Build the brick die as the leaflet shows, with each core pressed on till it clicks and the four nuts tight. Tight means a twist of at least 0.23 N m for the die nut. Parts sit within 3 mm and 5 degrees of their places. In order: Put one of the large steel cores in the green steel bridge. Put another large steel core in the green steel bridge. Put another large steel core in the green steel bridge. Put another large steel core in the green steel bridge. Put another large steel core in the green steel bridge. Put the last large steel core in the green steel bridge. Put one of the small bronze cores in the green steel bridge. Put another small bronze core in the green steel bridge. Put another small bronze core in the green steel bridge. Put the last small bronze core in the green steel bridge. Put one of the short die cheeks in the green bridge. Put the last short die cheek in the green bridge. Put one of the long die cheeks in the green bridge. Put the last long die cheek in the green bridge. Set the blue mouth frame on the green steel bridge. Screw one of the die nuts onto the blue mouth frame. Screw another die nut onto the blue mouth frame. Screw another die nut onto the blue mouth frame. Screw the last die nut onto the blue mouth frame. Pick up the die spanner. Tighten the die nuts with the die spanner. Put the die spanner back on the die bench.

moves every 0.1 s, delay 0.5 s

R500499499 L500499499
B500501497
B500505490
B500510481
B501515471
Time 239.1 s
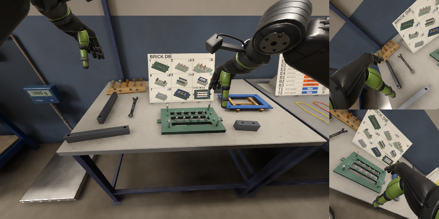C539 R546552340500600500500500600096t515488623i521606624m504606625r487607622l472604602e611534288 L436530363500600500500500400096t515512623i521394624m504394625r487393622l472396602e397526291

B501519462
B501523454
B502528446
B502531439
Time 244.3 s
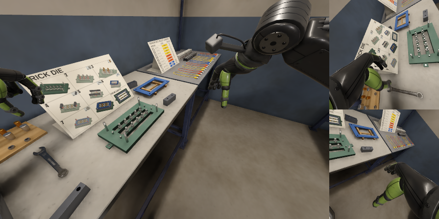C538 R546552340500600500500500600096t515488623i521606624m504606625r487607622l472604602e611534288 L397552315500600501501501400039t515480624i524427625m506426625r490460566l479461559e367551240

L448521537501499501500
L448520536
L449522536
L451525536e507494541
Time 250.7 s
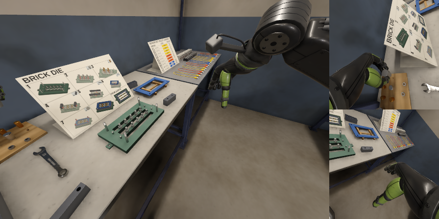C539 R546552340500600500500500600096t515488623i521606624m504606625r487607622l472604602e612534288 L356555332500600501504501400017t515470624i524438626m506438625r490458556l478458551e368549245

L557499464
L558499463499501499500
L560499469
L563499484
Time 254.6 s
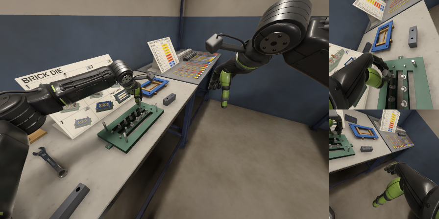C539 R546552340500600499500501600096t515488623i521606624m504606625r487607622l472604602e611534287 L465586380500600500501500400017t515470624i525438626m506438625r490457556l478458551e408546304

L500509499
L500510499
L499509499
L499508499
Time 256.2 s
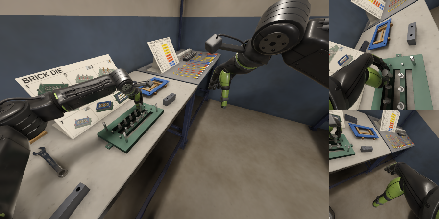C539 R546553340500600499500501600096t515488623i521606624m504606625r487607622l472604602e611534288 L465594380503600501501501400017t515470624i525438626m506438625r490457556l478458551e406551303

Lt501500500i500500501m500501500
Lt500502500i500498500m500498500
Lt500504500i500497500m500496500
L500498499t500508500i500491499m500492500r500501502l500501501
Lt500506500i499491499m500492499r500502506l500502504
Li499495499m500495500r500501505l500501503
Li499500500m500499500r500501503l501501505
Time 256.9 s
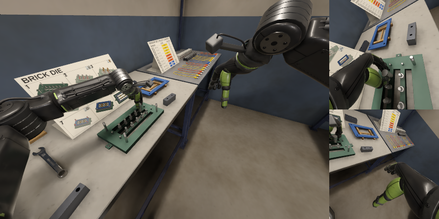C539 R546552340500600500500500600096t515488623i521606624m504606625r487607622l472604602e611533287 L465593380503600501501501400019t515471624i525436627m507437626r490457556l478458551e406551303

Lr500500502l501501504
Lr500500502l501501504
L499497499r500500502l500500502
L499493499r500500502l500500502
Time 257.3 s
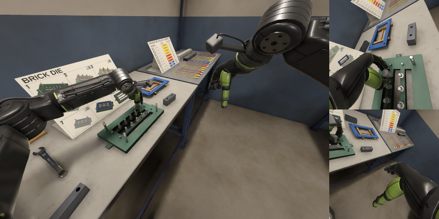C539 R546552340500600500500500600096t515488623i521606624m504606625r487607622l472604602e611534288 L465593380503600501501501400034t515477624i524427625m507428625r490459559l478460554e406551303

L499487499r500500502l500500501
L500479499r500500502e501488499
L494473490
L483468475500501500500r500500501
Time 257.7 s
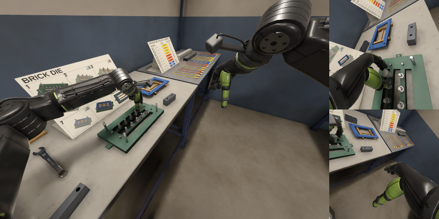C539 R546552340500600499500501600096t515488623i521606624m504606625r487607622l472604602e611534288 L465593380503600501501501400034t515478624i524429626m507428625r490459563l479461558e406550303

L471474461
L465486452500502500500
L462495449e458500461
L462499447499502500500
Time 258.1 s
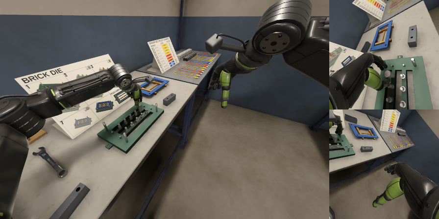C539 R546552340500600499500501600096t515488623i521606624m504606625r487607622l472604602e611534287 L465586380503600501501501400034t515478624i524429626m507428625r490459565l479461560e405546302

L462500447
L462500447499502501500
L462499447499502501500
L462499447
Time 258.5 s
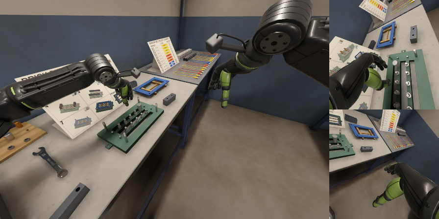C539 R546552340500600500500500600096t515488623i521606624m504606625r487607622l472604602e611534288 L452578362503600502499502400034t515478624i524429626m507428625r490459566l479461560e388544288

L461500448499502500500
L458500451
L452500460499502501500
L445499474499502501500
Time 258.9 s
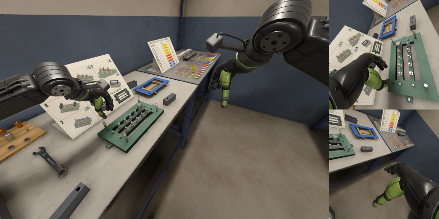C539 R546552340500600499500501600096t515488623i521606624m504606625r487607622l472604602e611533288 L436577340502600502496502400034t515478624i524429626m507428625r490459566l479461560e373548265

L439499490
L438500505499502500500
Re500499500 L439500514499502501500e500504497
L439500517
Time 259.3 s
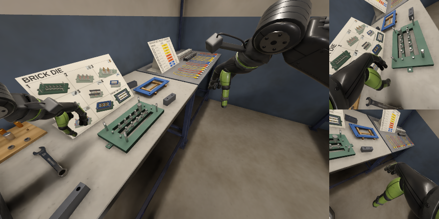C539 R546552340500600500500500600096t515488623i521606624m504606625r487607622l472604602e611534288 L418578318502600502495502400034t515478624i524429626m507428625r490459566l479461560e367554236

L440499517500501501500
L439500517500502501500
L439499517500502501500
L440499517
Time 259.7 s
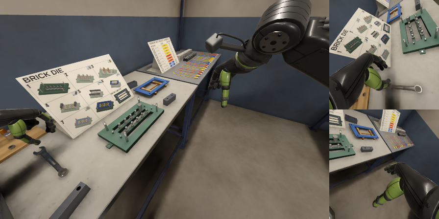C538 R546552340500600500500500600096t515488623i521606624m504606625r487607622l472604602e611533288 L391578316502600501491501400034t515478624i524429626m507428625r490459566l479461560e367556225

L442501517500501502500
L446504515500502502500
L453509513
L464521510500501502500
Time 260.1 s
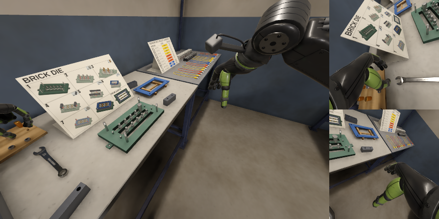C538 R546552340500600500500500600096t515488623i521606624m504606625r487607622l472604602e612534288 L364578324502600500489500401034t515478624i524429626m507428625r490459566l479461560e367555232

L477530507
L490526503
L498517500
L501507499
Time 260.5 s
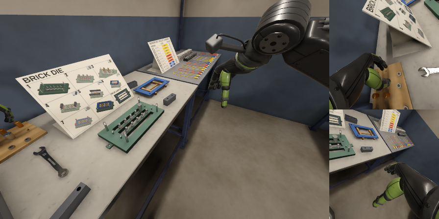C539 R546552340500600500500500600096t515488623i521606624m504606625r487607622l472604602e612534288 L339580331502600500487500401034t515478624i524429626m507428625r490459566l479461560e368552247

hold
hold
hold
hold
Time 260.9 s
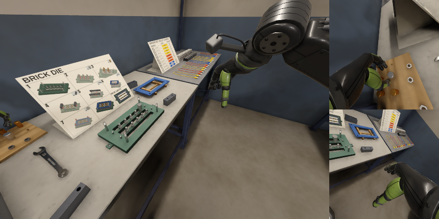C539 R546552340500600499500501600096t515488623i521606624m504606625r487607622l472604602e612534288 L330591333501600500486500401034t515478624i524429626m507428625r490459566l479461560e369553251

L502498499
L503498499
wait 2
L501504499t500502500i500498500m500498500
L501509499
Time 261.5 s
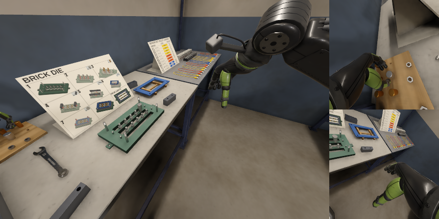C539 R546552340500600499500501600096t515488623i521606624m504606625r487607622l472604602e612534288 L330592333500600500486500401034t515478624i524429626m507428625r490459566l479461560e369554251

L501510499i500498500
L501510499
L502507499
L502504499
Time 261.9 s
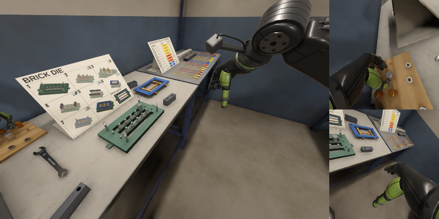C539 R546552340500600500500500600096t515488623i521606624m504606625r487607622l472604602e612534288 L331593333500600500486500401034t515478624i524429626m507428625r490459566l479461560e368554250

hold
hold
hold
Lt500495500i500506500m500505500
